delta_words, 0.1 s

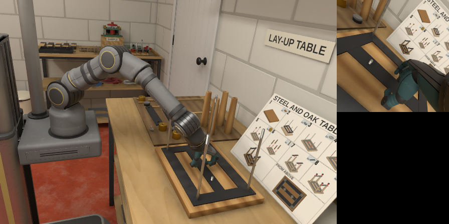R 168 531 752, -8 100 6, 94 6 33, 29, tips 13 11 91, 13 69 92, 5 37 62. Base. Camera 571, 4 40 92, 100 -9 0

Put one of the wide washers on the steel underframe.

R left 5 up 63 away 7 ccw 3 close 6t501505500i500497500m500500500 B500500500
